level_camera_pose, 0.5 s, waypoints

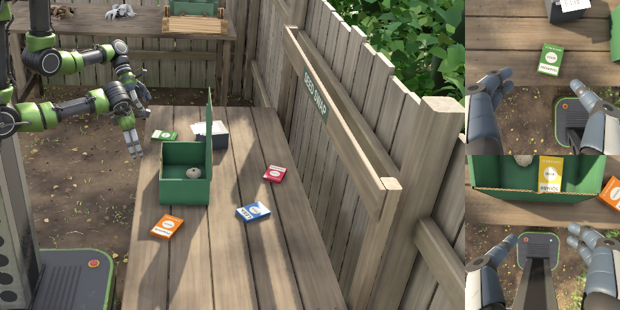R -278 885 1460, 26 97 1, 22 -5 -97, 79, tips 0 -49 145, 12 48 147, -12 47 147. L -307 903 1840, 52 86 4, 2 4 -100, 91, tips 0 54 146, 12 -54 147, -12 -54 147. Base. Camera 1048, 3 52 85, 100 -6 0
R430721615526597501522495403079t500500500i500500500m500500500 L423726710552586504502504400091t500500500i500500500m500500500 B500500500

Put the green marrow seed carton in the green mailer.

R431721615526597501522495403080 L439739706538593500486506401092t500501500
